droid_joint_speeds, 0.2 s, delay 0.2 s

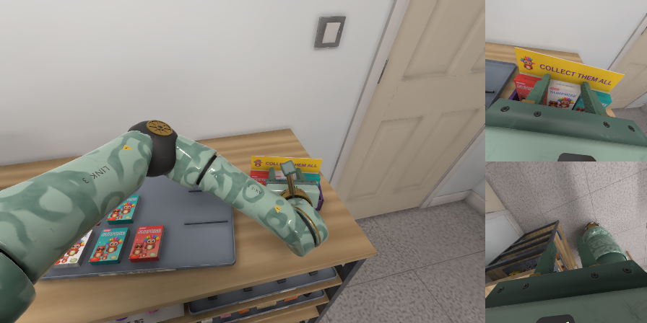R joints 84 65 -79 107 -132 109 70, 461 -340 97, 1 0 -100, -89 -45 0, 39. L joints 88 12 -114 97 53 -126 163, 591 89 95, 91 33 -27, 34 -94 0, 58. Torso joints 313. Base. Head 22 41. Camera 154 31 507, 70 28 -66, 37 -93 0

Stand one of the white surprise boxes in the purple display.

[0.00, 0.00, 0.00, 0.00, 0.00, 0.00, 0.00, 0.65, 0.00, 0.00, 0.00, -0.01, 0.00, 0.01, -0.01, 0.34, 0.000, 0.000, 0.000, 0.00, 0.00, 0.00]
